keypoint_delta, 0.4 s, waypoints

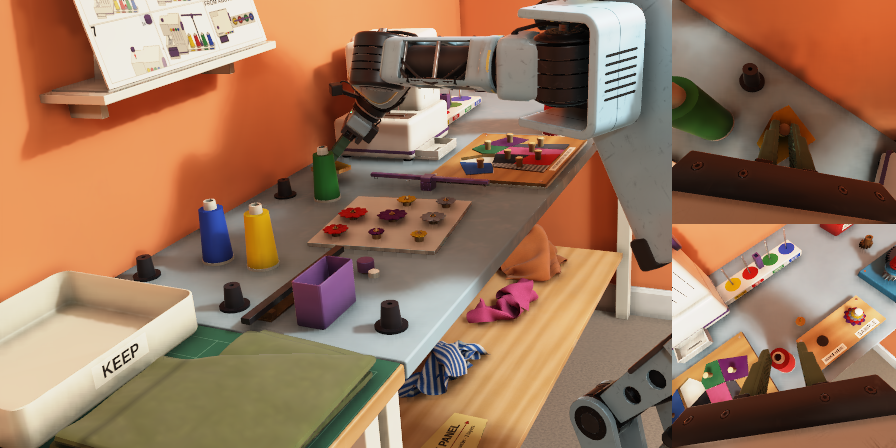R 496 373 1956, -38 76 52, 82 0 58, 36. L -58 495 1741, -66 75 7, 10 -1 100, 14. Base. Camera 551, -3 35 94, 100 10 0

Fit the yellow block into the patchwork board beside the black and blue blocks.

R500500500 L544457473530500548515499581 B500500500
